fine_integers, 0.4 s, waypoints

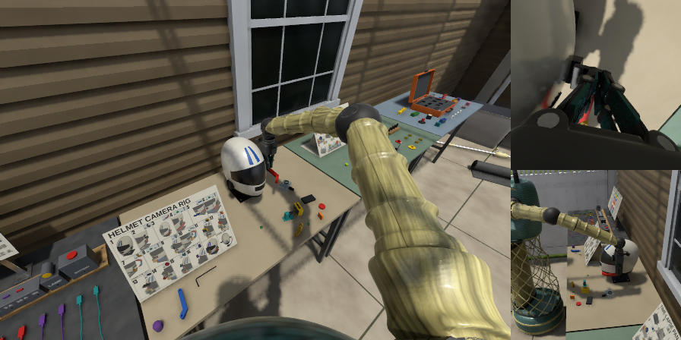R 969 -315 984, 0 0 -100, 33 -94 0, 7. Base. Head -15 40. Camera 132 -24 1683, 74 -19 -64, -26 -97 0
96921,-31537,98450,30935,5253,39,688,0,0,0,-2580,6991

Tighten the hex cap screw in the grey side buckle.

97019,-31788,98481,31298,1991,3,23,-4,0,-1,-2574,6992
